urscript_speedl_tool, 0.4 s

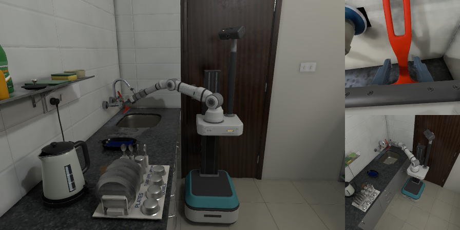R -489 498 2085, -87 47 11, 13 0 99, 44. Base. Camera 1419, 0 29 96, 100 2 0

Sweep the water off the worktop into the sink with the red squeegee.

speedl(in_tool([-0.001, 0.000, 0.001, -0.01, 0.00, -0.02]), a=5)
rq_move(234)
set_base([0.000, 0.000, 0.000])
